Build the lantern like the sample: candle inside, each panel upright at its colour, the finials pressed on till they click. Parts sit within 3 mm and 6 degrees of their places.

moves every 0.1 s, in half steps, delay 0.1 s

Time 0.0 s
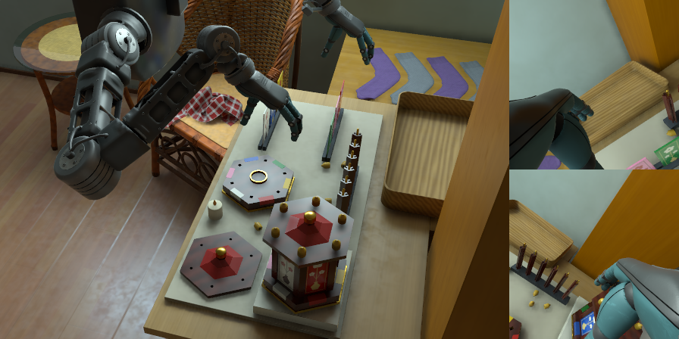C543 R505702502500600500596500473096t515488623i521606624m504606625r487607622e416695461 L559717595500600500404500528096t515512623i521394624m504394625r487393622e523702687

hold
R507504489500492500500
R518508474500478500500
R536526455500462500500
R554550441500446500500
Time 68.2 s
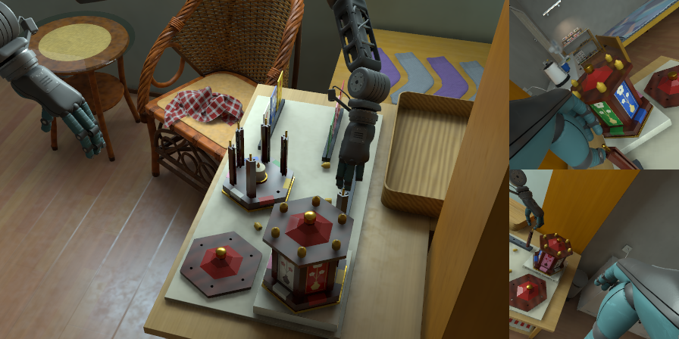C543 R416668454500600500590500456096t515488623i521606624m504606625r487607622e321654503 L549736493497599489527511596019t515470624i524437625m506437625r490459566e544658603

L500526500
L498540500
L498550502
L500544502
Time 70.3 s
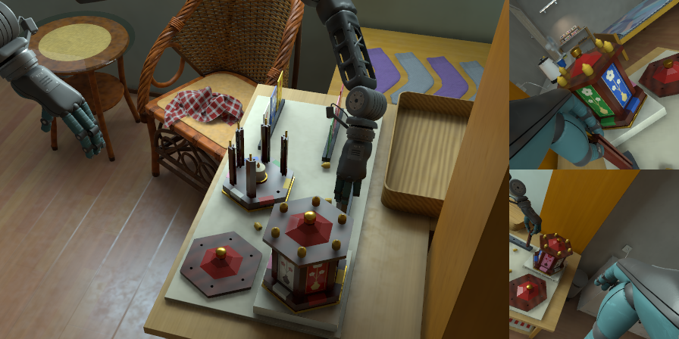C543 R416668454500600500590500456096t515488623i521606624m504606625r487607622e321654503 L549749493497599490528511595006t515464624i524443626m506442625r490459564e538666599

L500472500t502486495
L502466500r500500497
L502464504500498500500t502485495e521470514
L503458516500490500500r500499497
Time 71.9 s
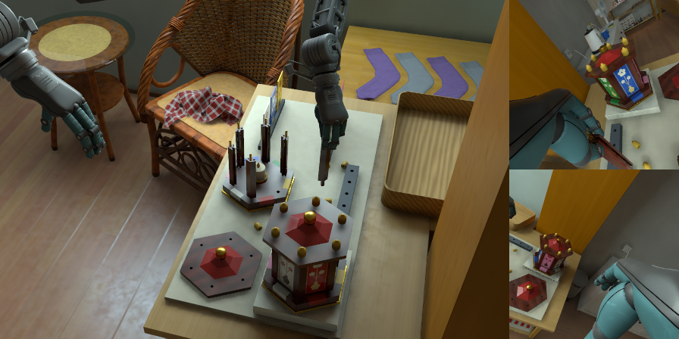C543 R416668454500600500590500456096t515488623i521606624m504606625r487607622e321654503 L539735526503600491473510596006t514464624i524444626m507443625r490457556e551654636

L382514497498444500500
L405516481500454500500
L434518480502464500500
L467512487500480498500
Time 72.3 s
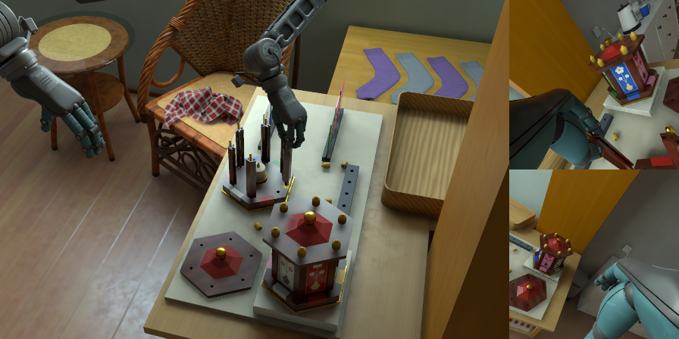C543 R416668454500600500590500456096t515488623i521606624m504606625r487607622e321654503 L516738528507599491438511577006t514464624i524444626m507443625r490457556e543670628

L488504495500494498500
hold
hold
L500502498502492500500e499500490
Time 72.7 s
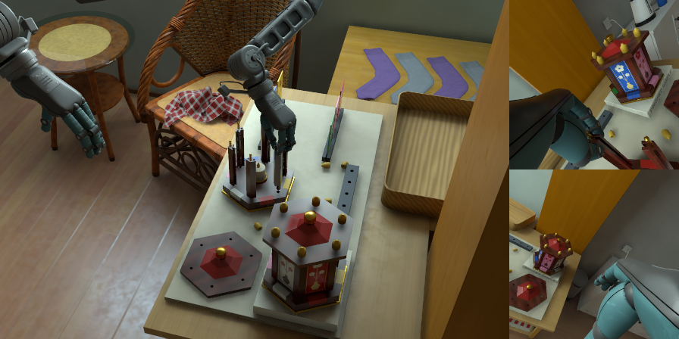C543 R416668454500600500590500456096t515488623i521606624m504606625r487607622e321654503 L512740526508599492431511571006t514464624i524444626m507443625r490457556e540674623

L500504500502486502500e495504486
L500504498
L502506500500496500500
L502506500
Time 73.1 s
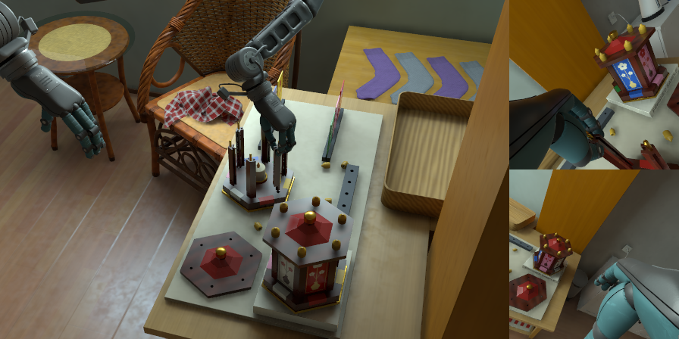C543 R416668454500600500590500456096t515488623i521606624m504606625r487607622e321654503 L512740526508599494427510567006t514464624i524444626m507443625r490457556e540675621

L500506500
L500512500
L500522502
L498526500
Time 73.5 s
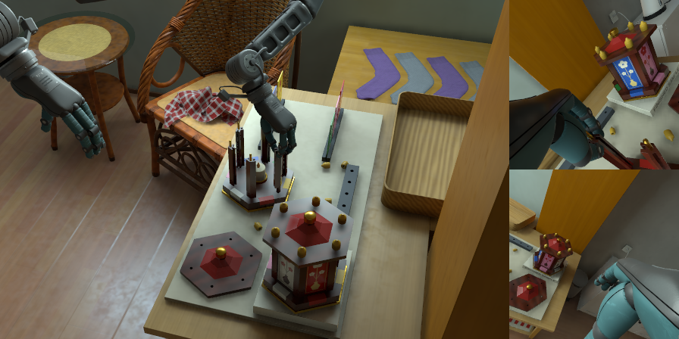C543 R416668454500600500590500456096t515488623i521606624m504606625r487607622e321654503 L512742526508599494426510566006t514464624i524444626m507443625r490457556e539676621

L498524500
L500514500
hold
hold
